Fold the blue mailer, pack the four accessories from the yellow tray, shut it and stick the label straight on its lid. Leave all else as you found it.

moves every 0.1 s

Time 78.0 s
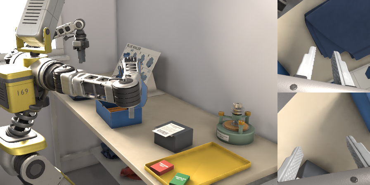C518 R495626564500600500497500600080e492579494 L419598701501600500526500597030e351568693

R522501451499509500500
R523501452499508500500
R523501452500508500500
R523501452500509499500
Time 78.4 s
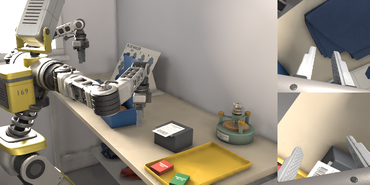C518 R505627543500600500510500600080e477580479 L419599701501600500526500597030e351568693

R523501452499509499500
R524501453499508500500
R524501453500508500500e479503489 Le499500500
R523501452500509500500e482505492
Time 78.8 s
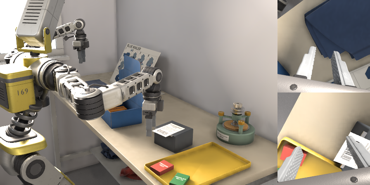C518 R514627525500600500520500598080e465580472 L419599701501600500526500597030e351568693

R522501452499509500500
R523501452499509500500
R523501452499508499500
R523500452499508499500e497500499
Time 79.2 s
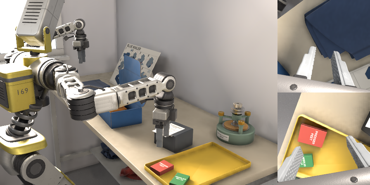C518 R525627501500600500534500594080e460580470 L419599701501600500526500597030e351568693

R523501452500509499500e502502501
R523502453500509500500e505501502
R523506454499508500500e509498504
R520518462499507499500e510500505
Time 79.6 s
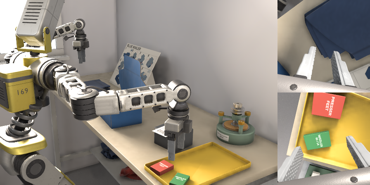C518 R534629481500600500546500589080e462580471 L419599701501600500526500597030e351568693

R515529472499505499500e508502504
R508521485
R503508496
hold
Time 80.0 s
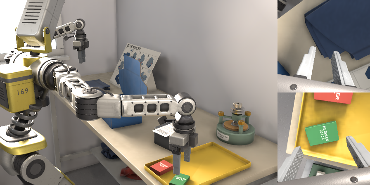C518 R537637475500600499549500587080e465581472 L419599701501600500526500597030e351568693

R500500501500501500500
hold
hold
R499516499
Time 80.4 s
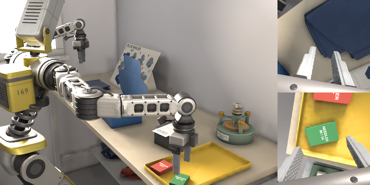C518 R537637475500600500550500587080e465581472 L419599701501600500526500597030e351568693

R499531499
R499532499
R500523500
R500512500
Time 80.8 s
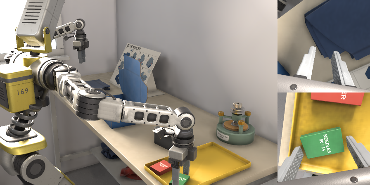C518 R537649475500600499550501587080e466581472 L419599701501600500526500597030e351568693

R500504500
hold
R499500500500500500460
R500500500500500500460
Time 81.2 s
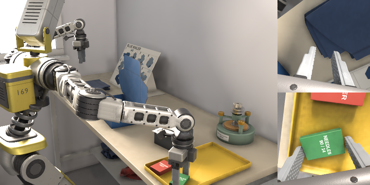C518 R536650475500600500550500587069e466581472 L419599701501600500526500597030e351568693

R500500500500500500460
R500500500500500500490
R500500500500500500490
R500500500500500500490
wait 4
R500476501e495500498
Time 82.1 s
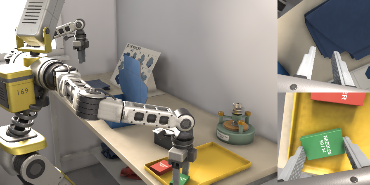C518 R536649475500600499549501587068e466581472 L419599701501600500525500597030e351568693

R499453503e494499497
R494447511500502500500e493496496
R489456522500503500500e494498497
R483472535500504501500
